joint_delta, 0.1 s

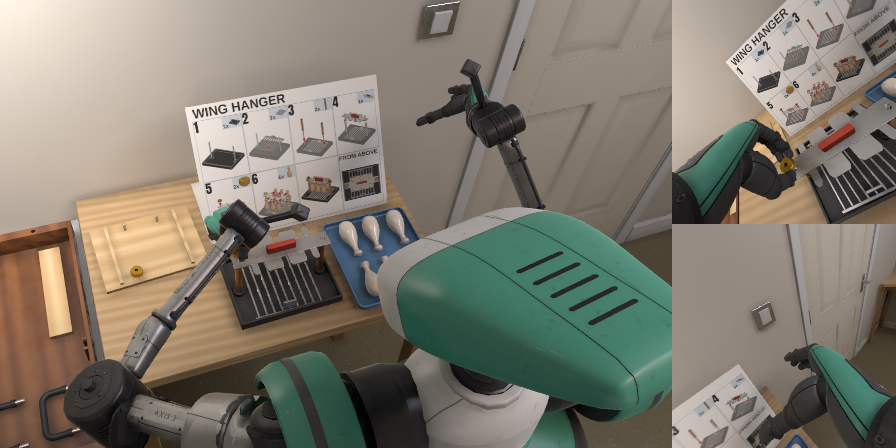R joints 36 28 -9 114 10 -87 89, 596 -272 340, 66 40 -64, 51 -86 0, 96, tips 15 -12 123, 21 106 124, 4 106 125, -13 107 122, -28 104 102. L joints 53 46 -57 110 37 -79 54, 518 153 152, 0 0 -100, -100 0 0, 17, tips 15 -30 124, 24 -60 126, 6 -62 125, -10 -43 56, -22 -42 51. Torso joints 358. Base. Camera -262 342 1166, 59 -29 -76, -36 -93 8

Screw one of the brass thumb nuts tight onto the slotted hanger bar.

Ri500500500r500500500 L497499498497497504500486t501490498i499505498m500505498r500501500l501501500 B500500500
